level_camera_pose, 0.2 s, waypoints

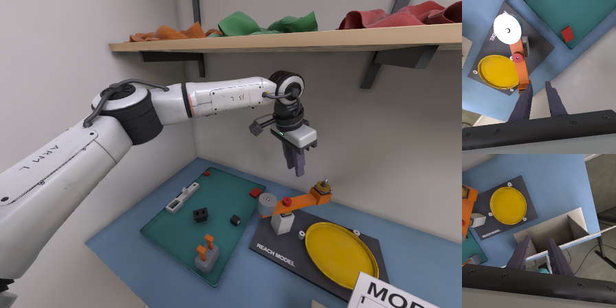R 368 206 65, 0 100 0, 52 0 -86, 40. L 202 297 384, 35 93 13, -33 0 94, 30. Base. Camera 530, 0 54 84, 100 0 0
R592552266500600500552500414040 L551574346535593513467500594030 B500500500

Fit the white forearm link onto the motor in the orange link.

R592552266500600499552499414040 L538577349536593509476500597030
